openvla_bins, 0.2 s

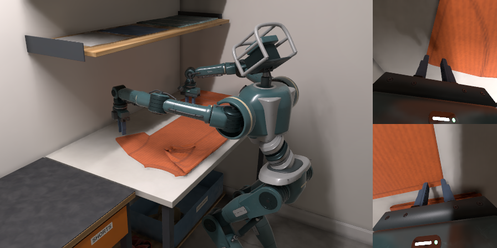R 23 -104 2179, 0 92 39, -86 -20 46, 30. L -324 35 1833, -1 92 40, 53 34 -77, 30. Base. Camera 1595, 1 -92 -39

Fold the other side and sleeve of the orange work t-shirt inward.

128 129 129 128 128 128 70 128 129 129 128 128 128 69 128 128 128
